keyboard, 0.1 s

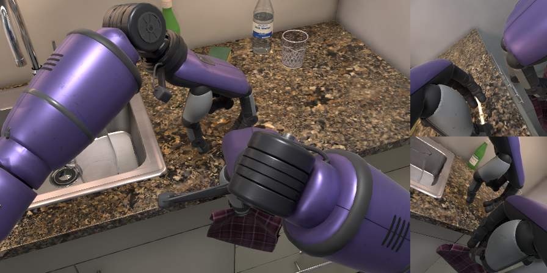R 46 649 516, 1 99 10, 4 -10 99, 0, tips 26 72 216, 41 92 219, 11 94 219, -18 75 98, -39 73 89. L 6 634 687, -2 100 -1, -91 -2 -41, 54, tips 27 -42 217, 41 -122 219, 11 -122 219, -17 -70 115, -38 -68 104. Camera 713, -3 67 74, 100 4 0

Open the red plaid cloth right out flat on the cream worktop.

L> x1
